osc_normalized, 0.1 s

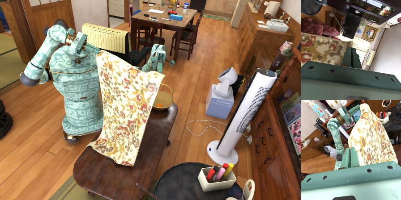R 554 85 1178, 42 84 -35, 77 -53 -36, 3. L 819 336 1153, 91 -41 -9, 12 4 99, 4. Camera 1501 -81 1598, -69 38 -62, 42 90 9

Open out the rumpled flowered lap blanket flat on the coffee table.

[-0.070, 0.089, 0.070, 0.108, -0.002, 0.044, 1.00, -0.074, 0.084, 0.072, -0.030, -0.017, -0.004, 1.00]
